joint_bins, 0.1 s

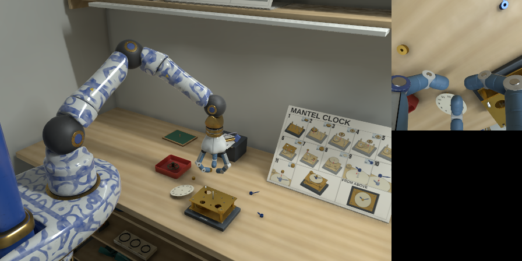R joints -8 57 -60 102 58 58 79, 453 -262 79, -1 -1 -100, -90 -44 1, 26, tips 0 -21 132, 18 10 132, -18 11 132. Torso joints 558. Base. Camera -446 -791 766, 74 50 -45, 56 -83 0

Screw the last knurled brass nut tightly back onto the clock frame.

127 129 138 120 122 124 104 46 128 128 128 128 128 128 128 128 128 128 128 128 128
